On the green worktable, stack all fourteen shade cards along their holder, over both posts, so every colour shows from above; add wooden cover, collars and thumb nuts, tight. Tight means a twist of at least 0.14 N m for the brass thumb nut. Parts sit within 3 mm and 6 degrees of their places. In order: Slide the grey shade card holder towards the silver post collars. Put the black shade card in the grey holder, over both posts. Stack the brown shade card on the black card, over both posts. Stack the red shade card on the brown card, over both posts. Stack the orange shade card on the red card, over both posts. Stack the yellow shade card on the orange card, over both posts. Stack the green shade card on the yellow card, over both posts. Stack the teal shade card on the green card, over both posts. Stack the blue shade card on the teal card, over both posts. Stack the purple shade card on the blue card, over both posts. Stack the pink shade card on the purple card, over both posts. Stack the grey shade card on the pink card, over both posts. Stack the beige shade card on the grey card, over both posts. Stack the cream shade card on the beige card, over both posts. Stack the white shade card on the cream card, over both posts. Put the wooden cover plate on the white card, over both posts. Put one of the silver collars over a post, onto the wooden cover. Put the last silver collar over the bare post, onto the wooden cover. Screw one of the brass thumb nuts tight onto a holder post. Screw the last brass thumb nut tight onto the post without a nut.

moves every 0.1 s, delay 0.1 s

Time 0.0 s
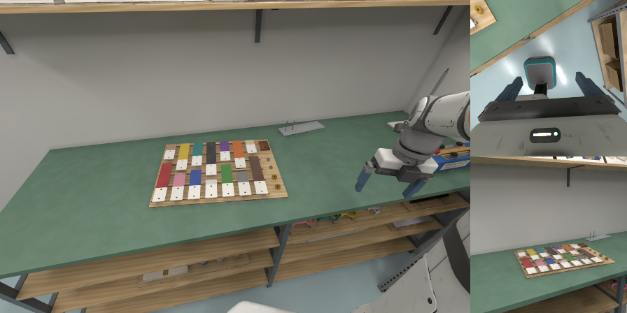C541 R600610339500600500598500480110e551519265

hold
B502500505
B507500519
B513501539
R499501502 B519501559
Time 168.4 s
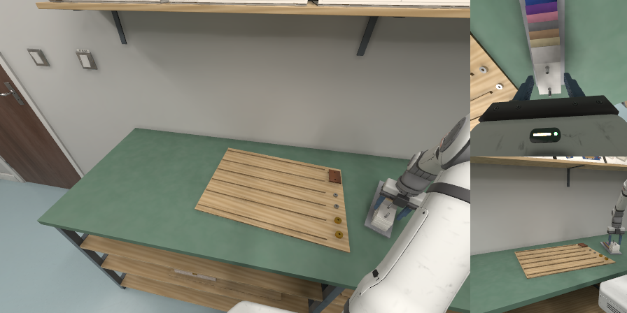C541 R638661357500600500577500437062e588543303

R499482502500499500500
R495474512500496500500
R489473525500494500500
R483485542500492500500
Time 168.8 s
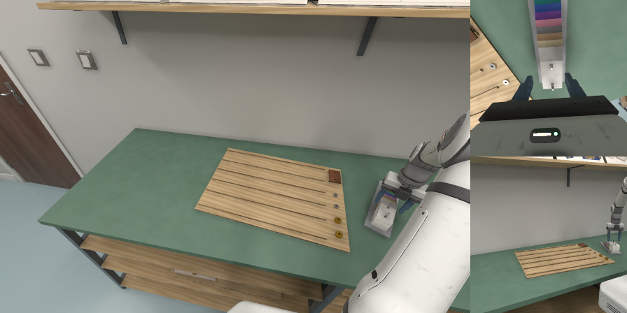C541 R637653360500600500580500439065e586541302

R479500553500490500500
R477508558500489500500
R476509558500489500500
R476512557500489500500
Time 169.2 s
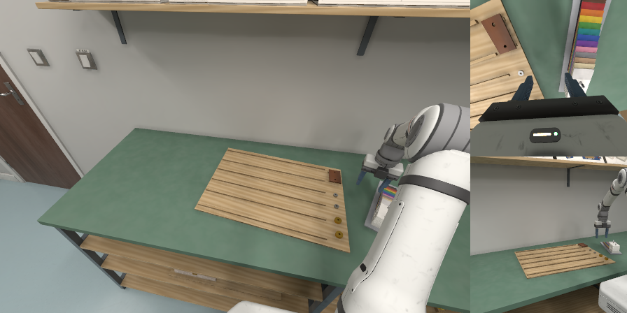C541 R628652382500600500588500452065e583547312

R477518556500489500500
R480523552501491500500
R482525544501493500500
R487521531501495500500
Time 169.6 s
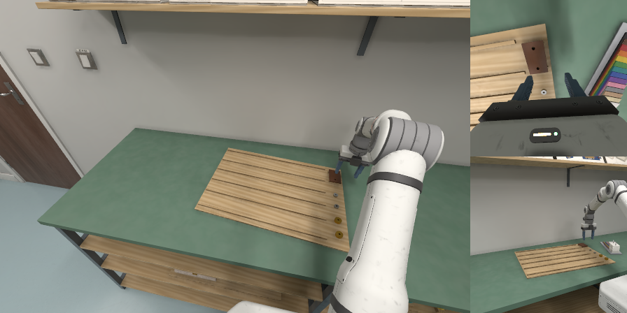C541 R618660405500600499594499465065e580561327

R493516520501497500500
R497507509
R499502502
hold
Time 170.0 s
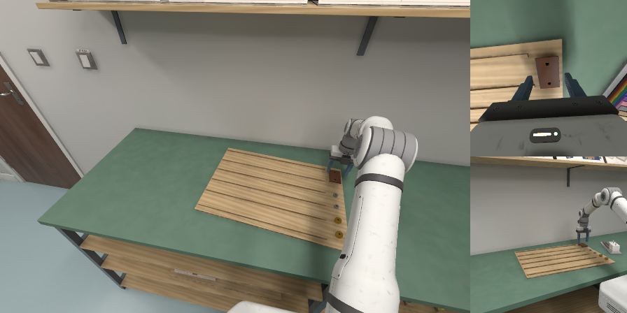C541 R615666413500600500595500468065e579570334

hold
hold
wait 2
R500506500500499500500
R500512500500499500493
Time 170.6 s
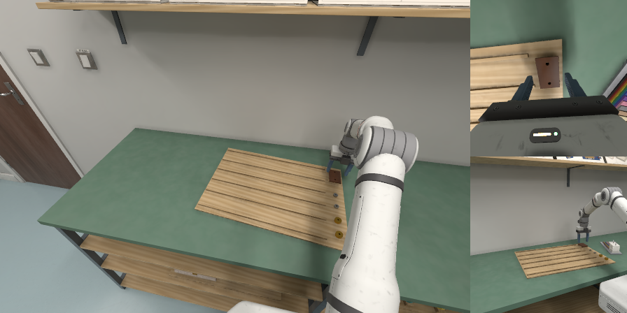C541 R615666413500600500595500468065e579570334

R500515500
R500513500
R500508499
hold
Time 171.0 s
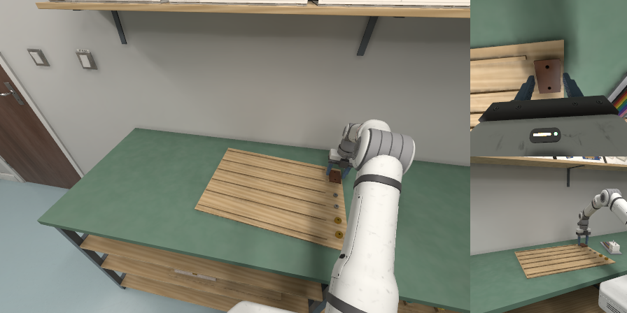C541 R615671413500600500595500469058e580573335

hold
R500499500500500500480
hold
R500500500
